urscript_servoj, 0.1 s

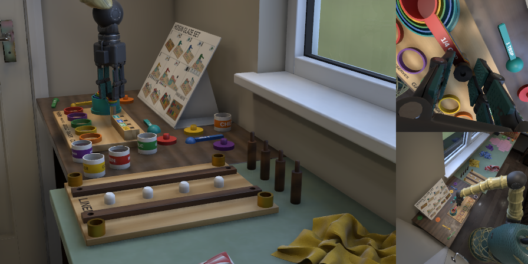R joints 151 3 5 113 -8 -39 156, 676 -195 107, 0 0 -100, 55 -83 0, 33. Torso joints 503. Base. Camera 89 -1734 497, 47 83 -30, 87 -50 0
servoj([2.6422, 0.0543, 0.0939, 1.9738, -0.1444, -0.6816, 2.7270])
rq_move(179)
set_torso([0.503])
set_base([0.000, 0.000, 0.0000])

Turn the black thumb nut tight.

servoj([2.6408, 0.0549, 0.0956, 1.9728, -0.1465, -0.6843, 2.7229])
rq_move(170)
